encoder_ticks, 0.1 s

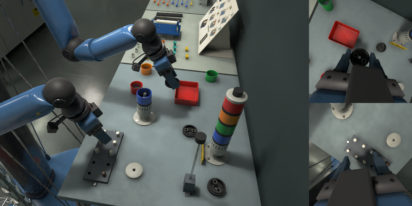R joints -17 -22 134 9 -93 -23, 340 -103 918, 27 24 -93, 66 -75 0, 68. L joints -17 11 110 -12 -94 23, 566 120 980, 48 8 -87, 17 -99 0, 55. Torso joints 729. Base. Camera 544 -560 1503, -5 72 -69, 100 9 2
1857,1803,3568,2146,991,1789,68,1858,2172,3301,1906,973,2306,55,729,0,0,2048

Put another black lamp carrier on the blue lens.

1910,1753,3553,2169,1054,1724,68,1787,2145,3374,1847,897,2403,49,729,0,0,2048
